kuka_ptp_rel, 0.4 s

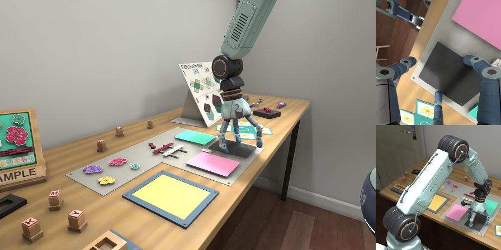R joints 25 42 103 -2 44 -15, 366 -203 24, -27 4 -96, 95 -15 -27, 106, tips 0 -57 147, 55 31 147, -54 31 147. Torso joints 286. Base. Camera 247 502 308, 38 -87 -31, -91 -41 2

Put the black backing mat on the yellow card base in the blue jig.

PTP_REL {A1 -0.10, A2 0.34, A3 -0.68, A4 0.04, A5 0.34, A6 0.06}
GRIP(83.3)
SET_thumb({thumb_x 0.0, thumb_y 6.9, thumb_z 0.1})
SET_index({index_x -5.8, index_y -2.9, index_z -0.1})
SET_middle({middle_x 6.7, middle_y -3.7, middle_z 0.4})
